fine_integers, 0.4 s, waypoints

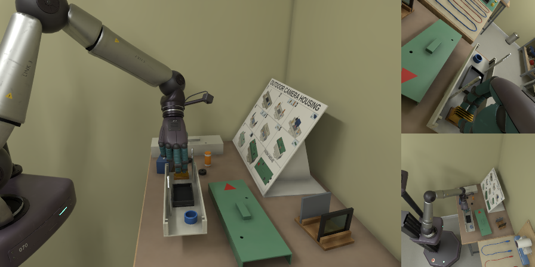R 388 290 91, -1 5 -100, 29 -96 -5, 12, tips 15 34 124, 24 61 125, 6 61 125, -10 43 56, -22 41 51. Base. Camera 577 -389 455, -18 92 -35, 98 19 0
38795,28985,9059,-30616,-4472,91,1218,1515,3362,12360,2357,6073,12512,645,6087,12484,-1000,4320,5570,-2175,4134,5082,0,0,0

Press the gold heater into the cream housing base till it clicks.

38951,28984,9077,-30609,-4472,91,0,1779,5882,11243,2164,4745,12044,554,4797,11890,-1013,4349,5550,-2134,4133,5081,0,5,1
